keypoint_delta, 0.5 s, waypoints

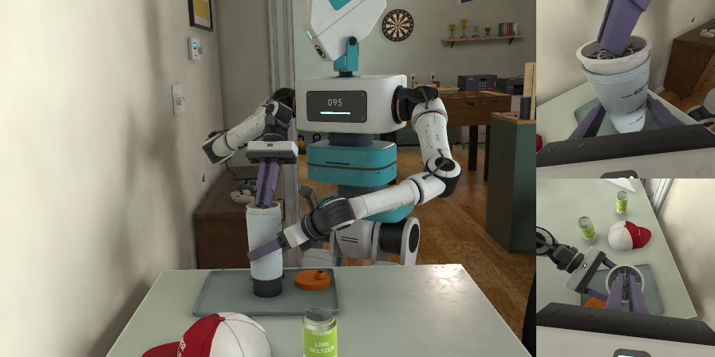R -31 353 1230, -20 80 -57, -94 1 35, 13. L -34 482 1231, -69 51 52, 60 0 80, 85. Base. Camera 603, -1 23 97, 100 5 0

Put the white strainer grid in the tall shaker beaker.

R499507494489506513513506504 L500500500492500488508500510 B500500500
